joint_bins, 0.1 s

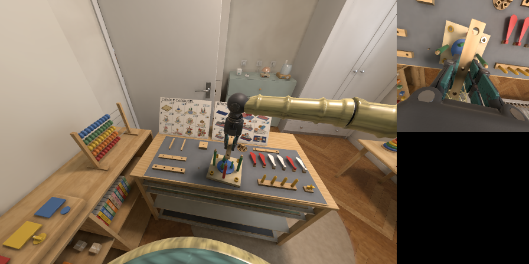R joints 107 30 78 109 103 83 -101, 664 8 229, 0 -1 -100, -3 -100 1, 23. Torso joints 589. Base. Camera 133 23 701, 76 22 -61, 28 -96 0

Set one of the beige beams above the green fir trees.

128 129 127 129 127 127 128 29 128 128 128 128
